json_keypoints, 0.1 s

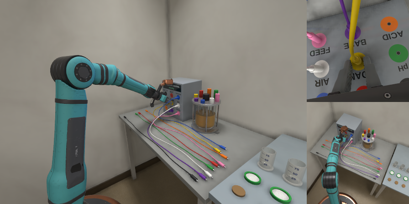R 691 555 886, 78 26 -57, -32 95 0, 22. Base. Camera 345 -469 1251, 19 93 -31, 97 -22 -7
{"arm": {"points": [597.5, 523.5, 953.8, 698.0, 534.5, 885.7, 684.5, 574.6, 885.5]}, "base": [0.0, 0.0, 0.000]}

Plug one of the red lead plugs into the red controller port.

{"arm": {"points": [594.1, 522.1, 957.4, 695.3, 530.8, 889.3, 680.3, 575.6, 889.1]}, "base": [0.1, 0.1, 0.000]}
